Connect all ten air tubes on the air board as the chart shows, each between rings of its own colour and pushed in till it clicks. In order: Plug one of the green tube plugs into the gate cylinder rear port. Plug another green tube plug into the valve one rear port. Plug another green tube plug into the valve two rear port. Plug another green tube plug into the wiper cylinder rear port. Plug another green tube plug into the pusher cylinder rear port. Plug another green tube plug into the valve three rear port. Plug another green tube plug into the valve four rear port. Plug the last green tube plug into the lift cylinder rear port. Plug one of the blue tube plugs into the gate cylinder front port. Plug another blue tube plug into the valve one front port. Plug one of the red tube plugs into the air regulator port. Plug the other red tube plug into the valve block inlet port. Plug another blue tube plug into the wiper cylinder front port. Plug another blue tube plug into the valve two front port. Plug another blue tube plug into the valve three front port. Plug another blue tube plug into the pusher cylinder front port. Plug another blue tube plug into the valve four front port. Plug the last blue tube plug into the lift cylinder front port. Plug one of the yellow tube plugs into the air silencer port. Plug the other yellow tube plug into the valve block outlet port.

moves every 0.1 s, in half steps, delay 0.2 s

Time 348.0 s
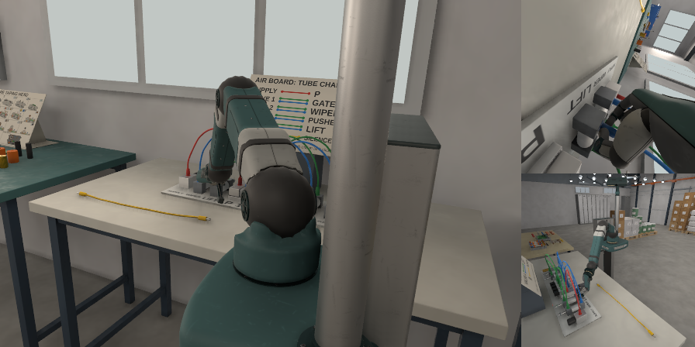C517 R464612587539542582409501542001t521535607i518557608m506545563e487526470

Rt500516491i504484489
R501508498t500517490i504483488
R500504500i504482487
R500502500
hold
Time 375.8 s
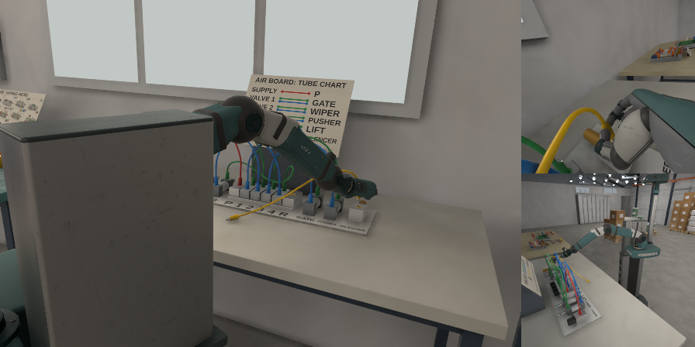C517 R580606543509557582599501488002t519534606i518558608m507545562e489535452

hold
R502506501508502498500
R503510502516504496500
R503514502521506496500t500508496m500500501
R502514501520506498500t500507497
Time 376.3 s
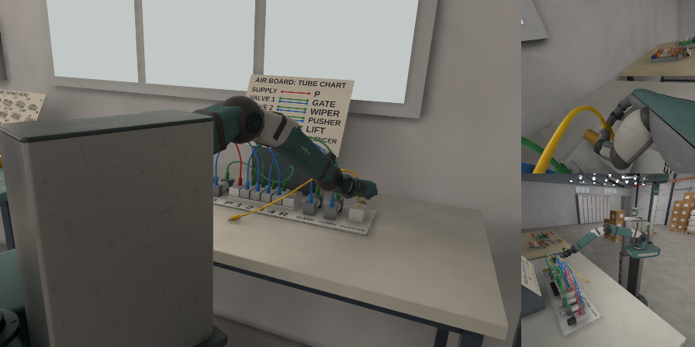C517 R581606543511554584599500487002t519534606i518558607m507545562e489536452

hold
R500502500504500498500
R500500500501500498500
hold
hold
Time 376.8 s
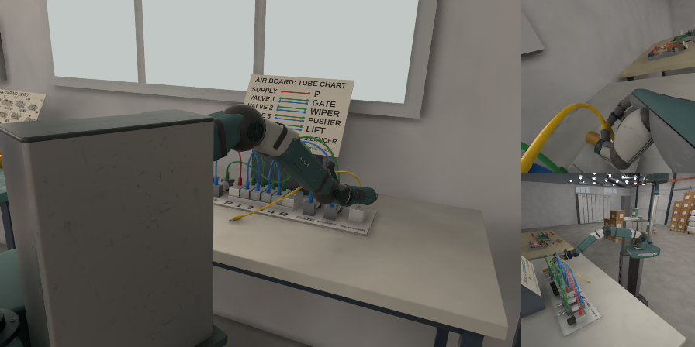C517 R581608544515544589599499484002t519534606i518558607m507545563e490539453

hold
R500498500
hold
hold
hold
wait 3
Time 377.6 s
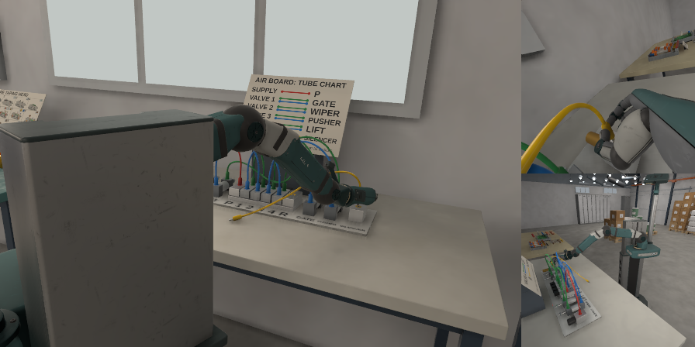C517 R581608544515544589599500484002t519534606i518558607m507545563e490539453

R502500497
R505500496
R505500496
hold
R498500499
hold
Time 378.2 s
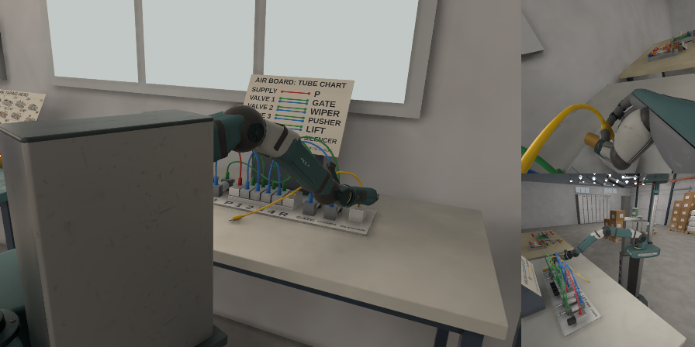C517 R582608543515544589599499484002t519534606i518558607m507545563e490539452

hold
hold
hold
R500500500
R500502500
R500508500
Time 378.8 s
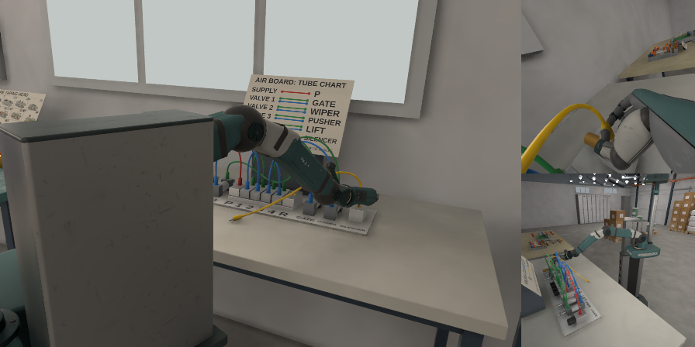C517 R582608543515544589599500484002t519534606i518558607m507545563e490539452

R498512499499500497500
R497510498499498490500
R495508497498496487500t499507497
R497506498t499510496i502491495
Rt499511494i502489493
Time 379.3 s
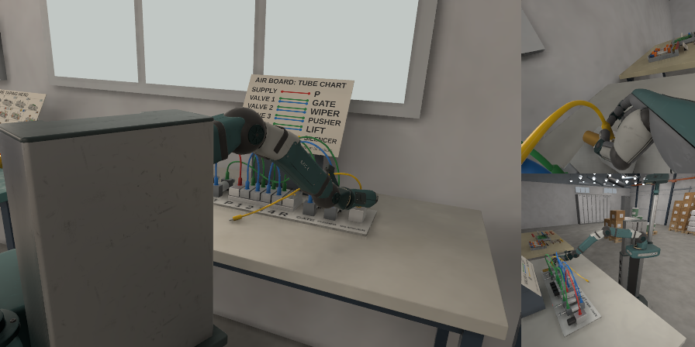C517 R582610543516544589599495485002t519534606i518558607m507545563e490541453

Rt500513493i503488492
Rt500515492i503486491
Rt500517491i503485490
Rt501517490
Ri503484489
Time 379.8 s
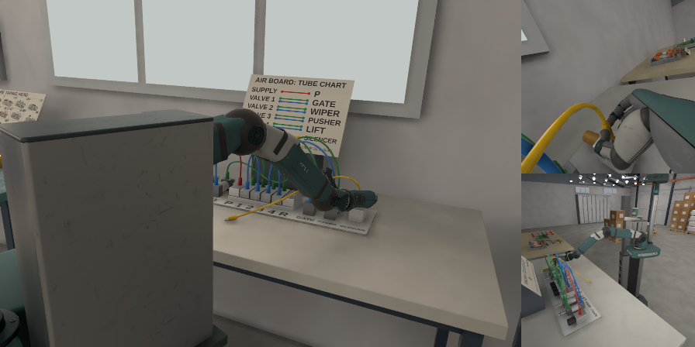C517 R581610543516543589599493485002t519534606i519558607m507545563e490541453

Rt500517490
R502504501495498501500
R501504503489498503500
R501510503489498503500
R499516502
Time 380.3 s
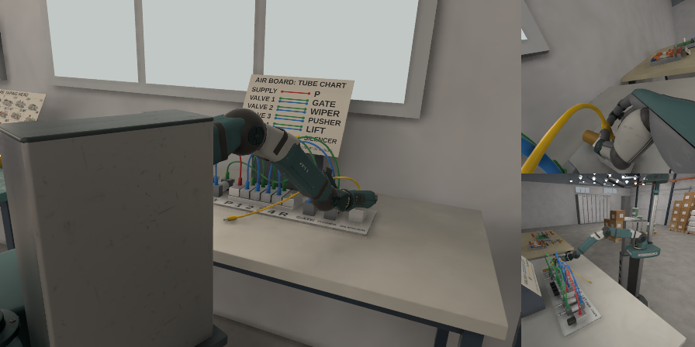C517 R581610543516546587599493486002t519534606i519558607m507545563e490541453

R500520500
R500524500
R500526500
R498526499
R498522499
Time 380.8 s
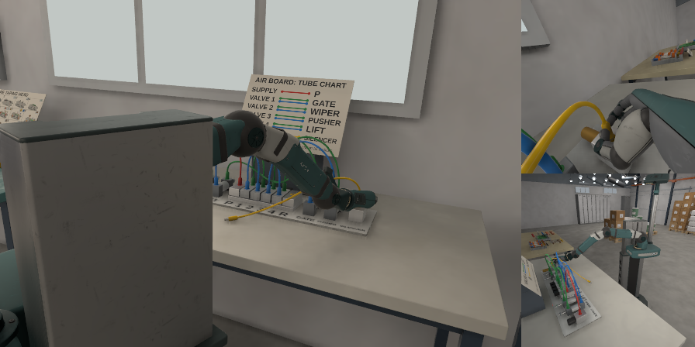C517 R582612543515549586599493487002t520534606i519558607m507545563e490543453

hold
R498514499
R498506499
R498500499
R498494499
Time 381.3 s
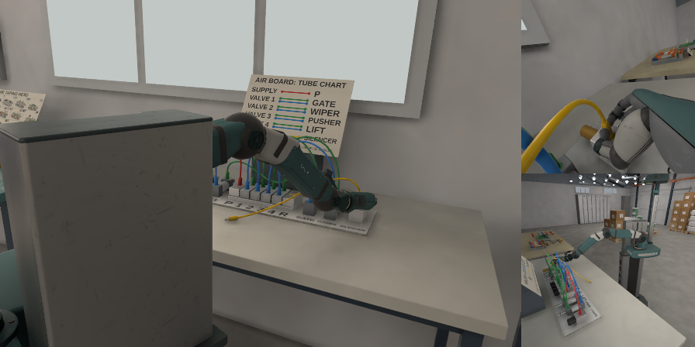C517 R582613543515549586599493487002t520534606i519558607m507545563e490543453

R498492499
R500492500
hold
hold
R500496500t500511494i502490494
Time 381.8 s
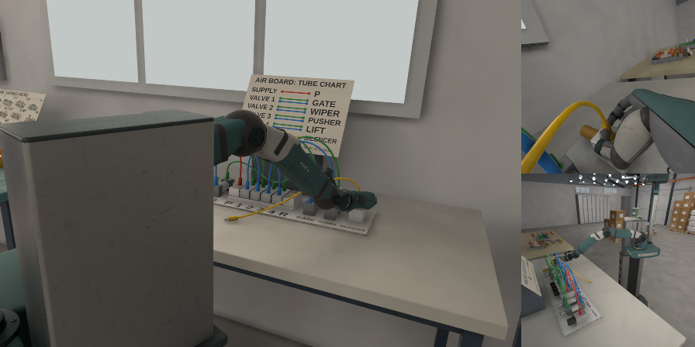C517 R582613543514549586599494487002t519534606i519558607m507545563e490542453

R500498500t500502499i500498499
Rt500498500i499502500
R499500497t500496501i499504500
R498500487t501495500i500505500
R494500475498502499500t500497500i500503500
